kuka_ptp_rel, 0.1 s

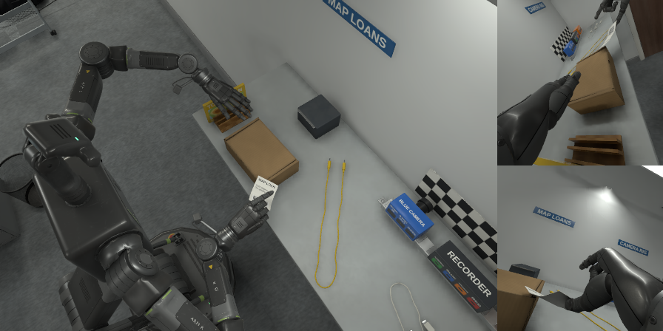R joints 33 67 -69 142 -52 -69 114, 430 -194 140, 85 23 -48, 52 -18 83, 45, tips 15 6 126, 15 88 128, 6 45 63, -10 42 57, -22 41 51. L joints 103 54 -108 90 134 -43 -54, 530 182 111, 7 -20 -98, -35 91 -21, 30, tips 56 -104 74, 27 -144 97, 4 -154 102, -18 -144 97, -40 -122 87. Torso joints 252. Base. Camera 232 -599 1185, 19 45 -87, 82 -56 -10

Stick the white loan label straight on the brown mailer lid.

R: PTP_REL {A1 -0.18, A2 -0.22, A3 -0.12, A4 -0.08, A5 -0.30, A6 -0.11, A7 -0.04}
R: GRIP(44.7)
L: GRIP(29.5)
